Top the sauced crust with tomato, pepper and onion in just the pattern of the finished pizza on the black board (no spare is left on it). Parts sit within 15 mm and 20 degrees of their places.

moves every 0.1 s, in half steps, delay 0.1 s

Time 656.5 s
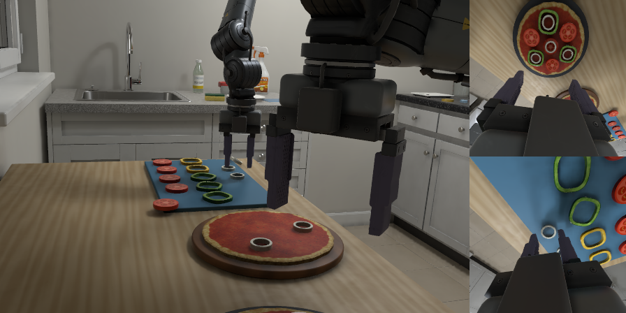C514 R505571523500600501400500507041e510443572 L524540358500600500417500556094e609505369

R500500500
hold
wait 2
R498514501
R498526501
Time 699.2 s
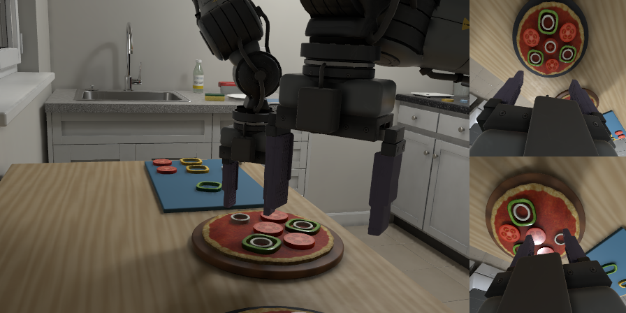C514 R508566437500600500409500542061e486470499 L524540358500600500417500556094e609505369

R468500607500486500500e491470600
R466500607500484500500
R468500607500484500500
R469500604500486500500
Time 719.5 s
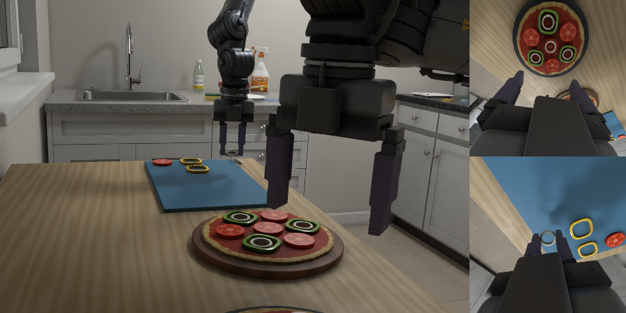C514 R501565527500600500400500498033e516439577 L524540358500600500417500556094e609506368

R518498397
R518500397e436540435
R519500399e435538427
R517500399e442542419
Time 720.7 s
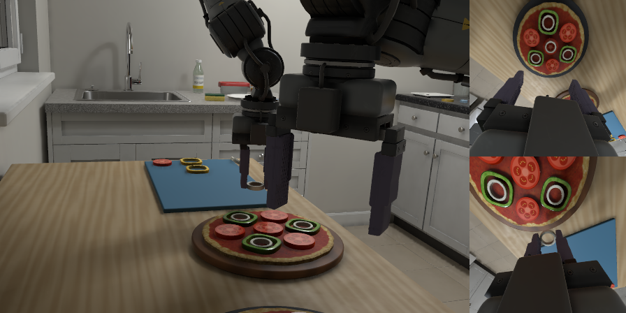C514 R513565459500600500400500498033e485464523 L524540358500600500417500556094e609505368

R518502401
R517504412
R513506430
R506510457
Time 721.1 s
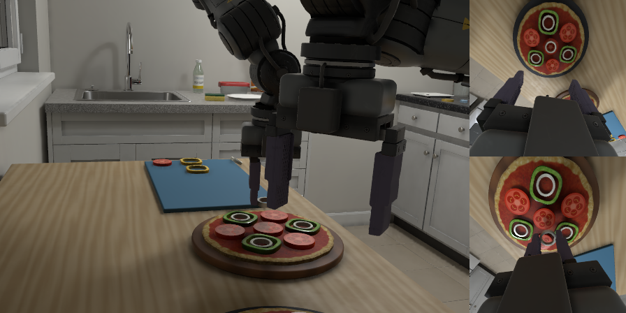C514 R517565438500600500400500498033e485469501 L524540358500600500417500556094e609505368

R504512476
R502508491
R501504498
hold
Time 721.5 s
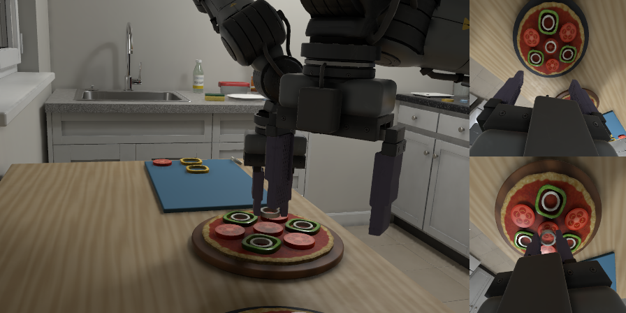C514 R518567433500600500400500498033e487471495 L524540358500600500417500556094e609505368

hold
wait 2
R498514501500498500500
R498524501
R500522500
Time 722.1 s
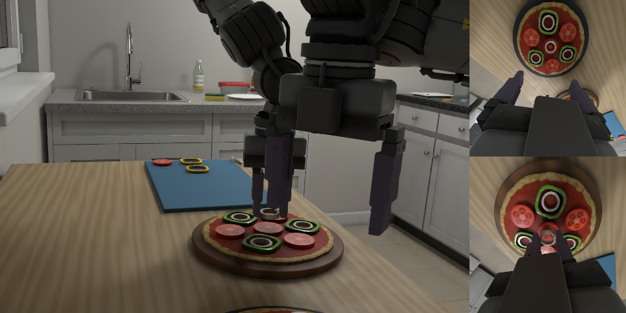C514 R517569433500600500400500497033e488472495 L524540358500600500417500556094e609505368

R500516500498500501505
R500508500
R500502500500500500500
hold
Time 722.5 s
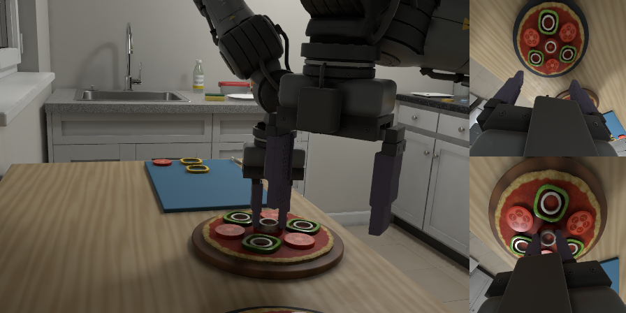C514 R517572433500600500400500497033e489473495 L524540358500600500417500556094e609505368

R500500500
hold
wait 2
R500482500
R501462502
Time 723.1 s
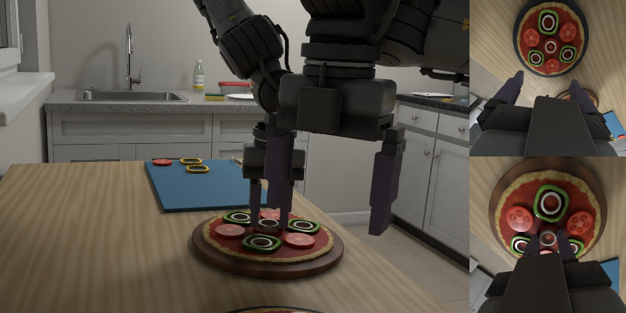C514 R517572433500600500400500497038e489473495 L524540358500600500417500556094e609505368

R499442511500502500500e478468504
R499426519500502500540e462438498
R499420532500504500540e453414497
R500422544502504499540e457406502
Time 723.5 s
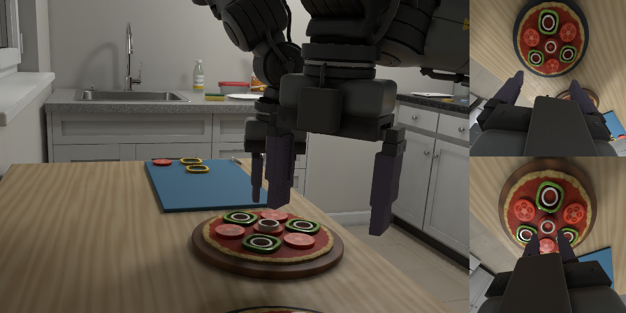C514 R518560435500600499400500498038e483465496 L524540358500600500417500556094e609505369

R502432545502504499540e467420509
R502444537502504499540e474432512
R502462529501504498540e484452511
R499476517500504500529
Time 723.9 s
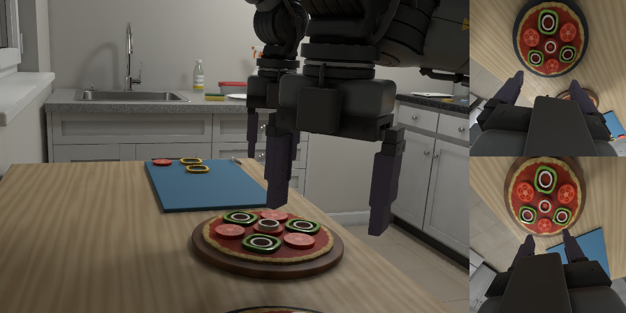C514 R518545445500600500400500502065e476447497 L524540358500600500417500556094e609505369

R500490508500502500500
R501496502
hold
hold
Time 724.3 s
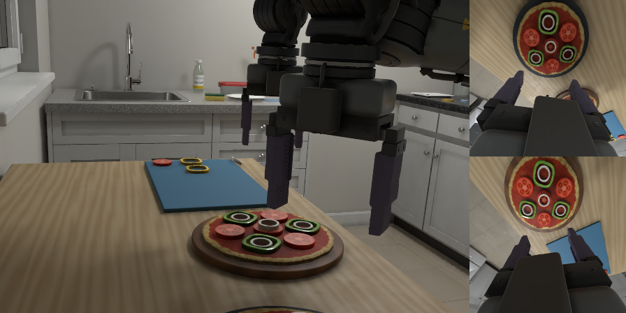C514 R518541447500600500400500503085e475444499 L524540358500600500417500556094e609505368

hold
hold
hold
hold
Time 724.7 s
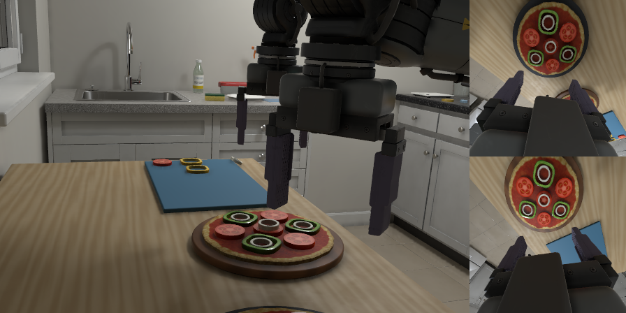C514 R518541447500600500400500503094e475444499 L524540358500600500417500556094e609505368

hold
hold
hold
hold
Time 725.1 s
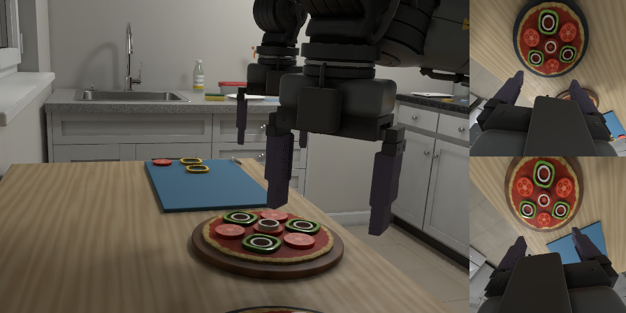C514 R518541447500600500400500503094e475444499 L524540358500600500417500556094e609505368

done
